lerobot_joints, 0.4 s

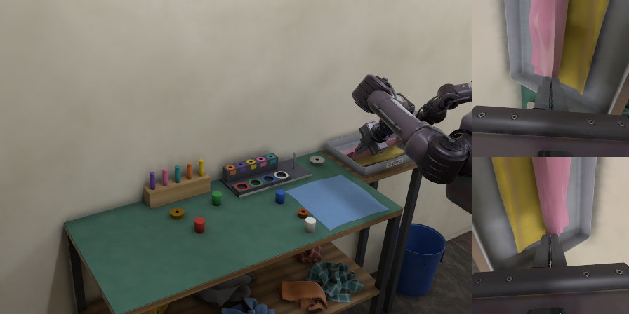R joints 105 46 -124 98 -39 -21 44, 640 -227 62, 61 3 -79, 79 4 61, 3. L joints 104 1 -122 80 -56 -19 83, 629 -16 63, 61 3 -79, -79 -4 -61, 2. Torso joints 663. Base. Camera -758 1285 1038, 76 -43 -49, -47 -88 4
{"right_j1.pos": 104.9, "right_j2.pos": 45.8, "right_j3.pos": -123.9, "right_j4.pos": 97.5, "right_j5.pos": -39.5, "right_j6.pos": -20.7, "right_j7.pos": 44.3, "right_grip.pos": 2, "left_j1.pos": 104.2, "left_j2.pos": 1.3, "left_j3.pos": -122.3, "left_j4.pos": 80.2, "left_j5.pos": -55.6, "left_j6.pos": -18.7, "left_j7.pos": 82.9, "left_grip.pos": 2, "t1.pos": 662.7, "forward.pos": 0.0, "left.pos": 0.0, "turn_left.pos": 0.0}

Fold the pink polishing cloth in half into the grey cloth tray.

{"right_j1.pos": 104.4, "right_j2.pos": 46.7, "right_j3.pos": -124.2, "right_j4.pos": 98.9, "right_j5.pos": -38.8, "right_j6.pos": -22.0, "right_j7.pos": 44.2, "right_grip.pos": 1, "left_j1.pos": 103.5, "left_j2.pos": 1.4, "left_j3.pos": -122.5, "left_j4.pos": 81.5, "left_j5.pos": -55.7, "left_j6.pos": -20.1, "left_j7.pos": 84.0, "left_grip.pos": 1, "t1.pos": 662.7, "forward.pos": 0.0, "left.pos": 0.1, "turn_left.pos": 0.0}
